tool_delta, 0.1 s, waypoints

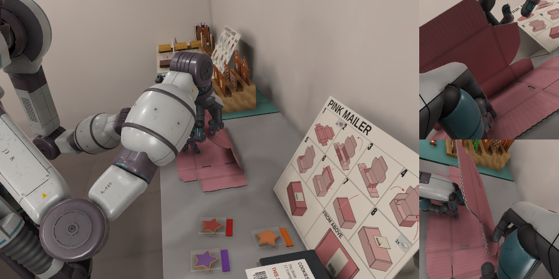R -41 443 889, -7 99 -12, 47 14 87, 26, tips 24 26 133, 25 90 135, 8 55 93. L -98 556 1037, 58 81 -1, -81 58 -1, 0, tips 29 -54 100, 26 -60 154, 9 -54 93. Base. Camera 571, -4 45 89, 100 9 0

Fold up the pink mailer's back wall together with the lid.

R482526548497504476499t500500500i500500500m500500500 L499509517498499500500t500499500i501511495m500500500 B500500500
